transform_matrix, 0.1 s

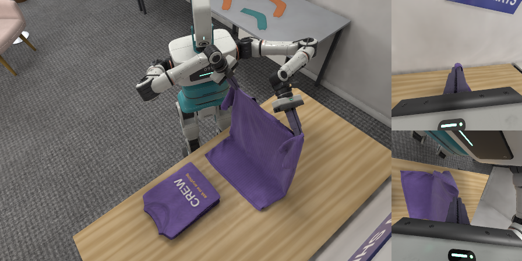R 284 95 1206, -3 44 -90, -37 83 42, 2. L 637 239 1205, 88 2 -47, 17 -94 29, 3. Base. Camera 1097 -259 2097, -57 9 -82, 27 96 -8
right matrix: -0.927 -0.374 -0.029 0.284 -0.348 0.826 0.443 0.095 -0.142 0.421 -0.896 1.206; gripper: 0.002
left matrix: 0.438 0.175 0.882 0.637 0.334 -0.942 0.021 0.239 0.834 0.286 -0.471 1.205; gripper: 0.003
base: 0.000 0.000 0.000

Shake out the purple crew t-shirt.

right matrix: -0.930 -0.366 -0.024 0.285 -0.338 0.830 0.444 0.092 -0.142 0.421 -0.896 1.206; gripper: 0.000
left matrix: 0.434 0.164 0.886 0.640 0.331 -0.943 0.013 0.234 0.838 0.288 -0.464 1.205; gripper: 0.001
base: 0.000 0.000 0.011
